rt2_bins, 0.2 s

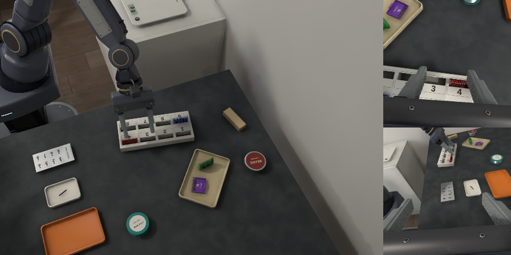R 452 -34 244, -10 88 -47, 99 5 -11, 110. L 438 439 86, 57 -4 -82, -8 -100 -1, 64. Camera 998 363 1016, -48 20 -85, 33 94 4

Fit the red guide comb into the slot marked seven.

0 128 128 128 128 128 128 0 117 112 127 128 133 122 107
